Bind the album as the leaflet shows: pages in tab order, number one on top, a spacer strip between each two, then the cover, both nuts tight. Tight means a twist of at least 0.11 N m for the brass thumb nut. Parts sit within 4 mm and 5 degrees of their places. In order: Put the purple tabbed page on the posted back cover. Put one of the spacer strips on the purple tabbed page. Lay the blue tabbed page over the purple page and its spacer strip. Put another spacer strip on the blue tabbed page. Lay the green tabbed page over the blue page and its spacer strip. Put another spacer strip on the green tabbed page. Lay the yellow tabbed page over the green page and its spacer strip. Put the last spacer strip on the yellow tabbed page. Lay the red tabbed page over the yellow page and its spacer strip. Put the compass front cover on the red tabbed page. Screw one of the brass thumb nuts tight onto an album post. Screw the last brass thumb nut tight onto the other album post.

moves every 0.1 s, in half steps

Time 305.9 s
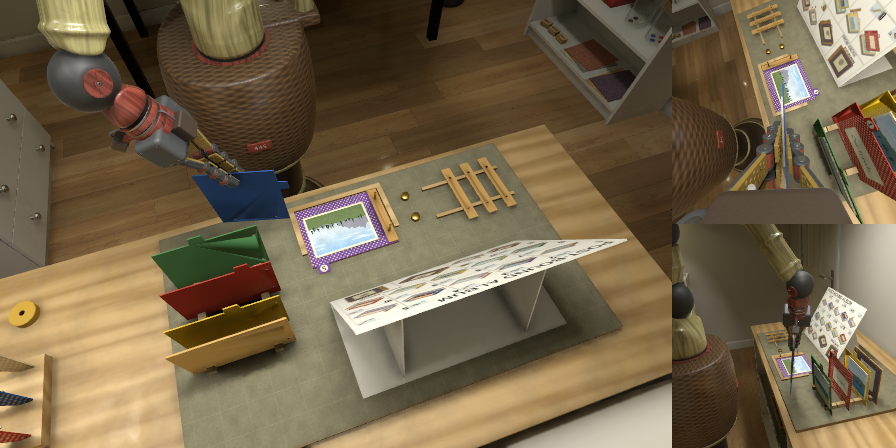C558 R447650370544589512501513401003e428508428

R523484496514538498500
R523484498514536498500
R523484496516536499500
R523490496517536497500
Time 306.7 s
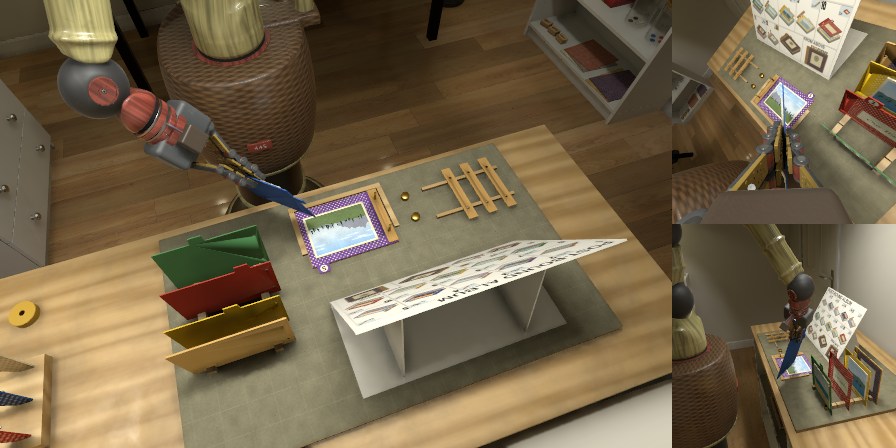C558 R457649368556583510458538418003e428509425

R520512501521532483500
R520512501521530485500
R522514502521530485500
R522514502519532485500
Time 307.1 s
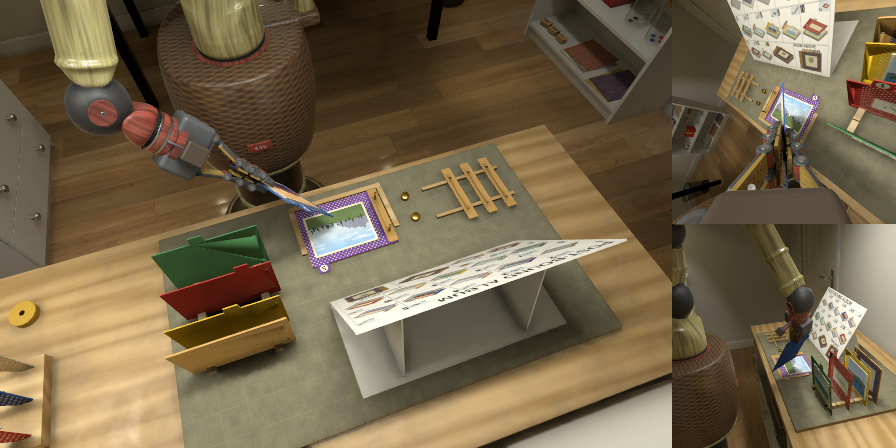C558 R461652368566575509447554435003e426513419

R522514504519532485500
R520514503519532485500
R522516502519530483500
R524522504518528479500
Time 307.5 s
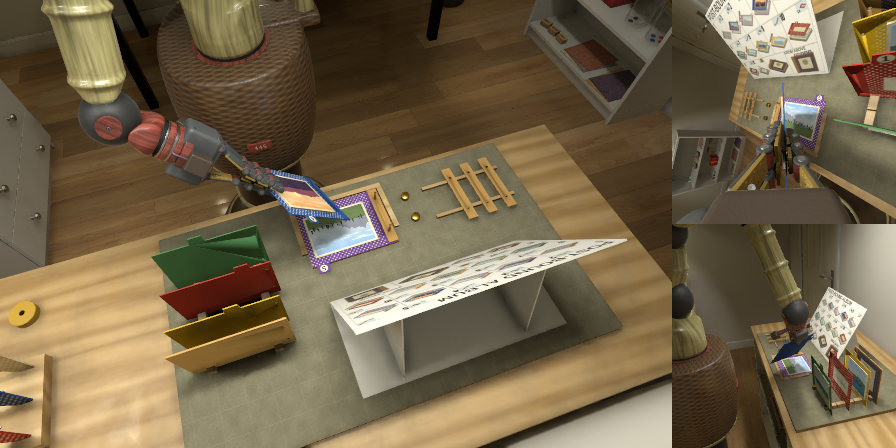C558 R466656368575566503442568455003e424517414

R525528506518524475500
R525536510517522472500
R527540511515522470500
R528542513515522470500
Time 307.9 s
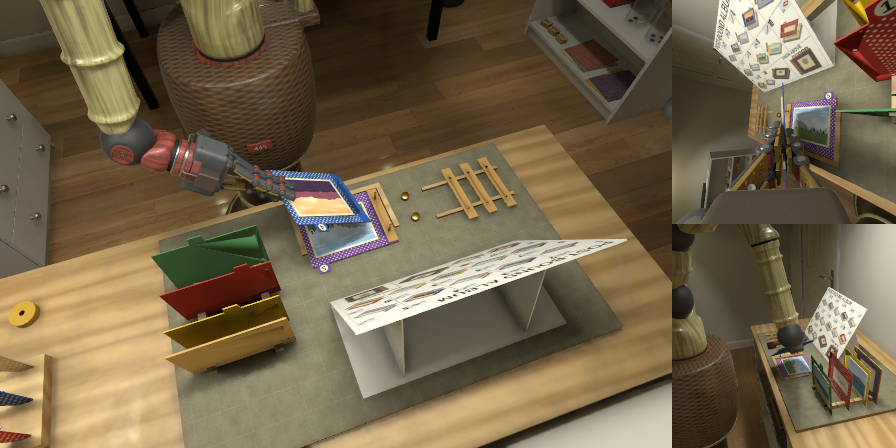C558 R471663369586551497451583473003e419528404

R528542513515520468500
R527544511515518468500
R527548509514518468500
R523554506514514468500
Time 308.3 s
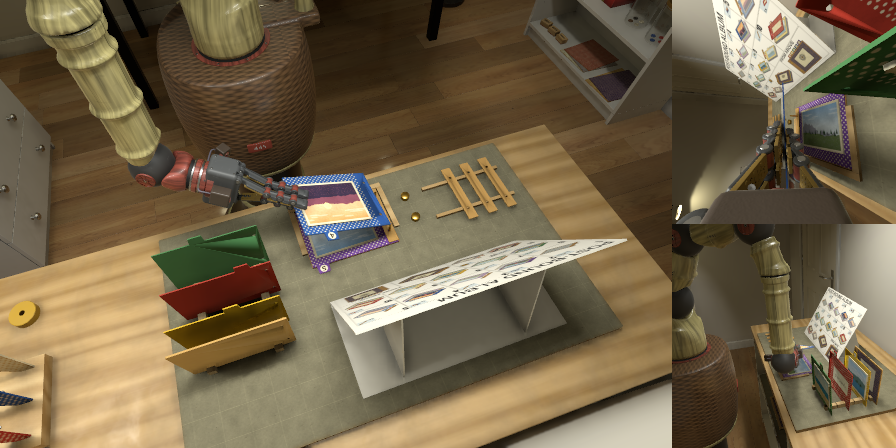C558 R476673370595531491468594487003e415546392

R522556504511510469500
R516548501508506475500
R512532502505504483500
R506516503504502490500
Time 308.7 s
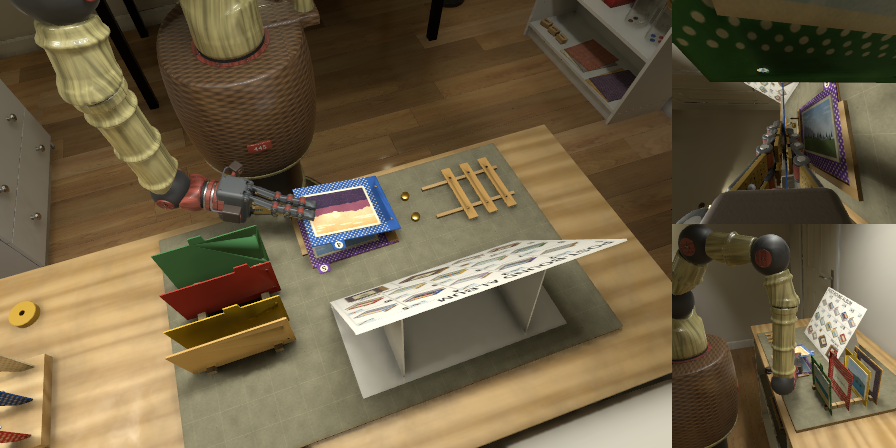C558 R479682370598516488483598494003e412566383

R504506503501502496500
R502500502
hold
hold
hold
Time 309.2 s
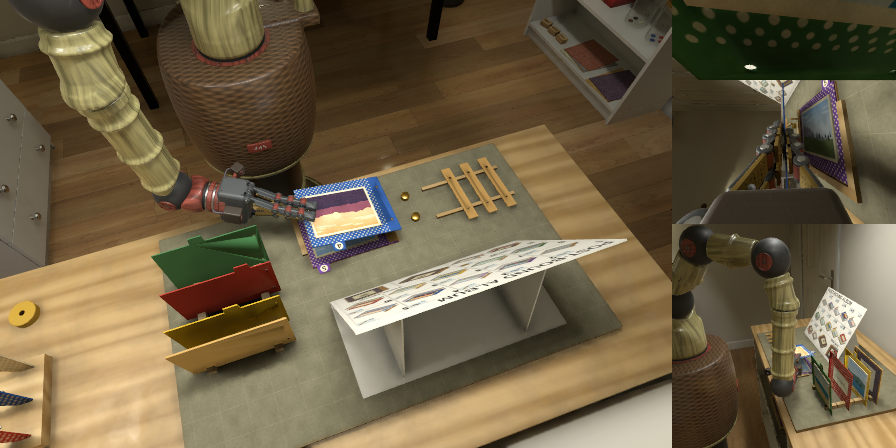C558 R479683370598516488484598494003e412568382

hold
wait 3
R500500502500500498500
R498504502
R498510500
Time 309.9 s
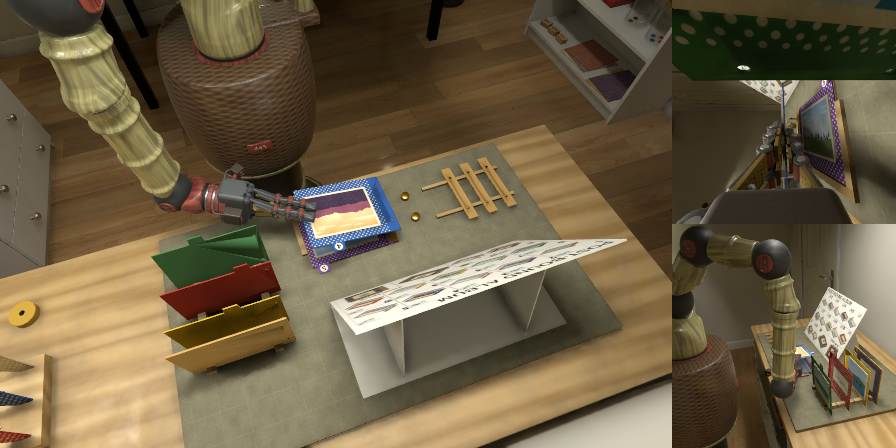C558 R479683370598515488484599494003e412569382

R496512497
R498510498
R498506498
hold
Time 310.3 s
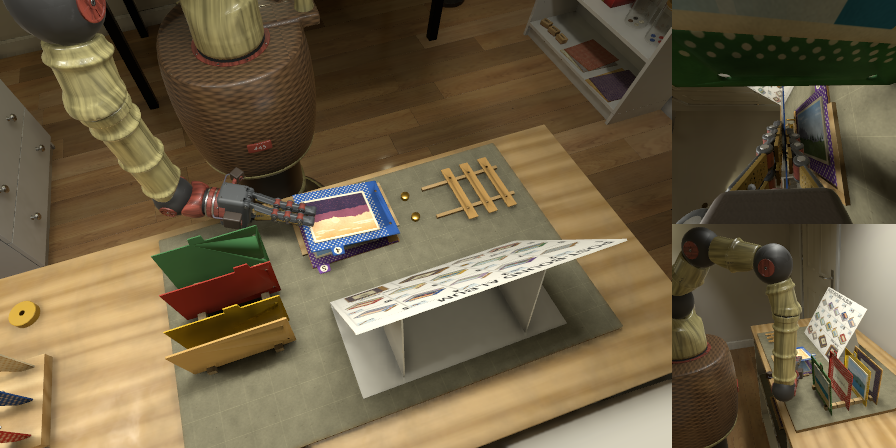C558 R478686369598515488484599494003e411572381

hold
hold
R500500502
R500504502500500498500
R502508502
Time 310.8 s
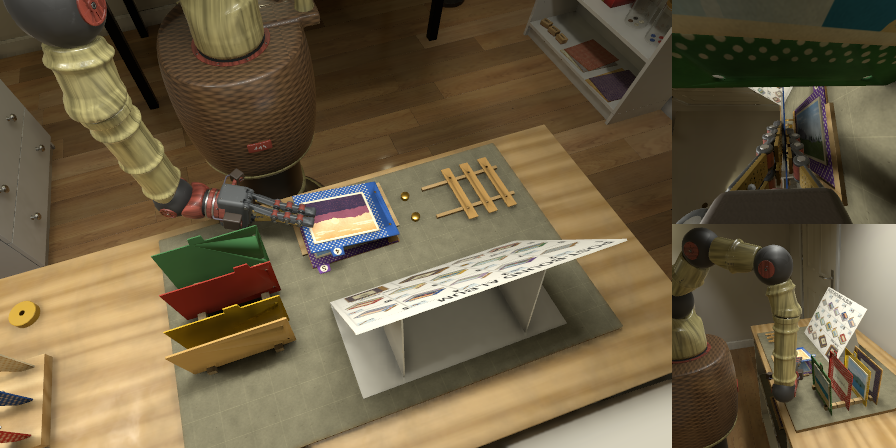C558 R478687369598514488485599495003e411573381

R502510502
R502510502
R501508504
R501508504
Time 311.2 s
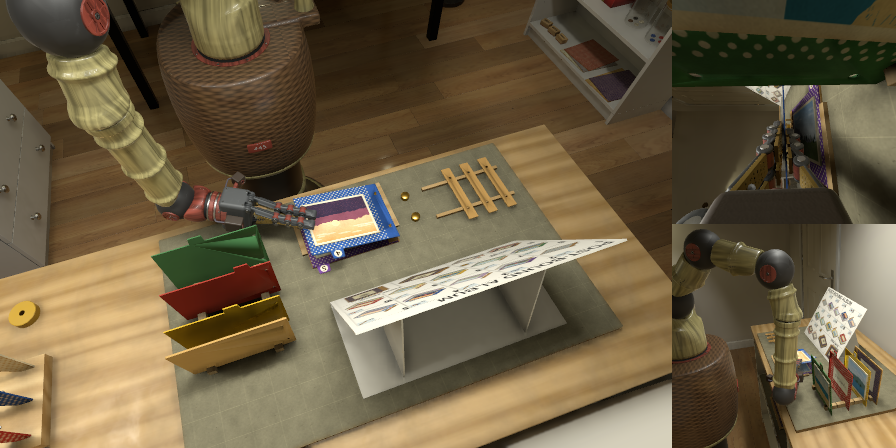C558 R478689369598514488485599495003e411575380

R502508502
R500510500
R500510502
R500510502
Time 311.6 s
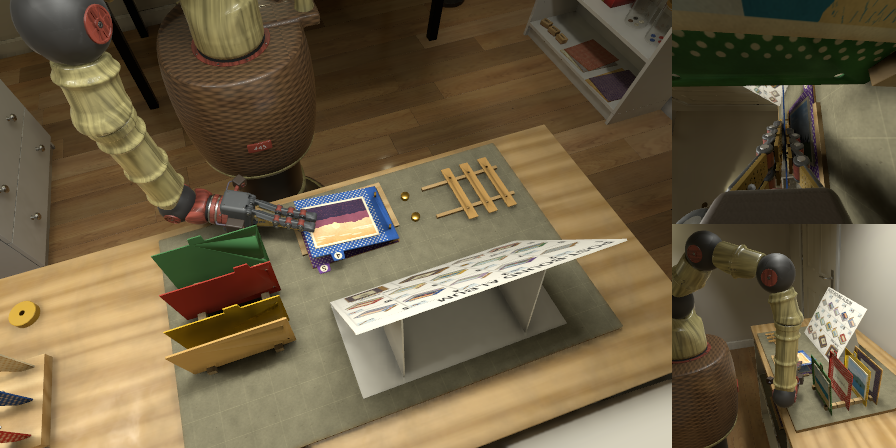C558 R478692369598514488485599495003e410578379

R502508502
R502506502
hold
hold
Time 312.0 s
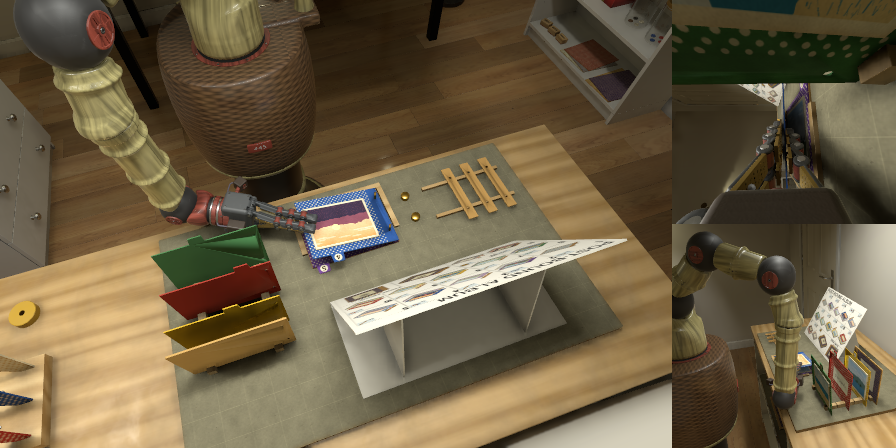C558 R478693369598514488485599495003e410580379

hold
R502496502500500500516
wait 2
R500498502
hold
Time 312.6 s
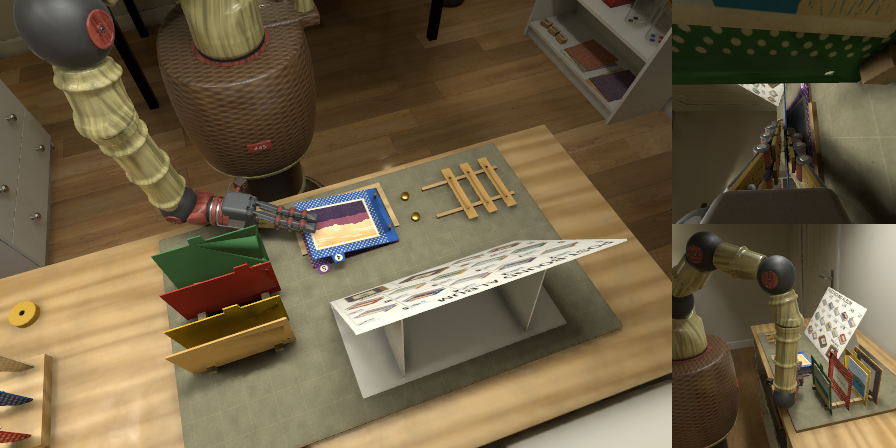C558 R478693369598514488485599495013e410580379

hold
hold
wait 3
R498496502
R490496498
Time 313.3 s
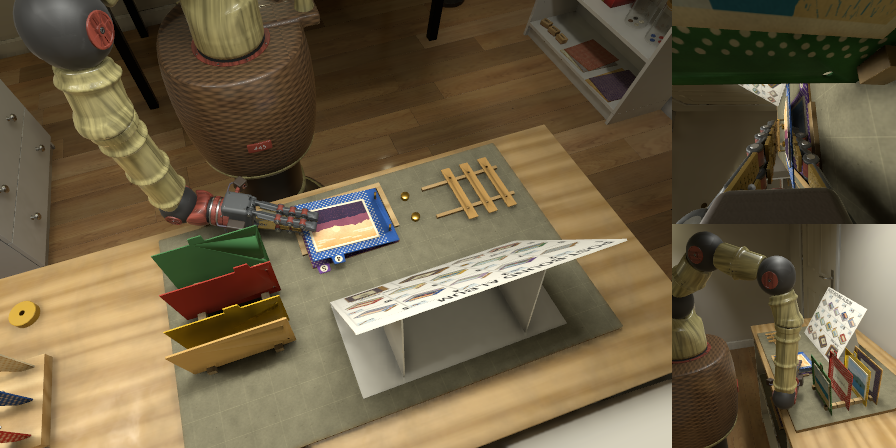C558 R478693369598514488485599495022e410580379

R477496492
R465498488
R460496487500498502500
R461492489499498506500
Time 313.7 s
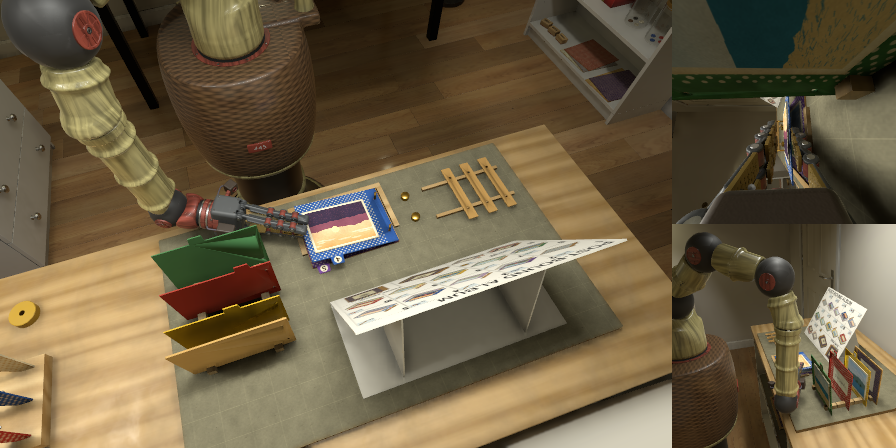C558 R472693367598514488485599495022e405580380

R478484496499496516500
R499476506498494526500
R516470513498492536500
R524466516497492540500
